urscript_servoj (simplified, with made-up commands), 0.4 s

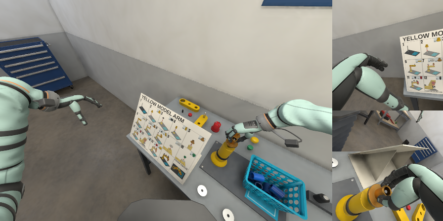R joints 67 97 -76 120 140 -51 -42, 372 -280 212, -1 1 -100, 25 97 1, 15, tips 12 26 104, 20 53 105, 5 55 105. L joints 23 49 20 122 114 -121 75, 419 308 310, -3 -42 -91, -100 9 0, 81, tips 13 10 103, 18 -89 104, 3 -90 105. Torso joints 297. Base. Head 2 40. Camera 115 2 630, 72 2 -70, 3 -100 0
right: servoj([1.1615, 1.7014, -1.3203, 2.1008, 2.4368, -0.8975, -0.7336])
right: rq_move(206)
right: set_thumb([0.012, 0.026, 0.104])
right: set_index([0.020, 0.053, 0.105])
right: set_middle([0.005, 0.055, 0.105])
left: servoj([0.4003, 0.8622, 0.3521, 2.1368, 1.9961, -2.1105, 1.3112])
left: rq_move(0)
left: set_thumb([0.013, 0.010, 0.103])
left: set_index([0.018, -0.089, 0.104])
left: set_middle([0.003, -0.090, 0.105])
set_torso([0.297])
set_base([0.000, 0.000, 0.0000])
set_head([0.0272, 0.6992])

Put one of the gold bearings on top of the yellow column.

right: servoj([1.1123, 1.6678, -1.3357, 2.0856, 2.3881, -0.8422, -0.7692])
right: rq_move(253)
right: set_thumb([0.016, 0.048, 0.095])
right: set_index([0.018, 0.043, 0.101])
right: set_middle([0.005, 0.043, 0.100])
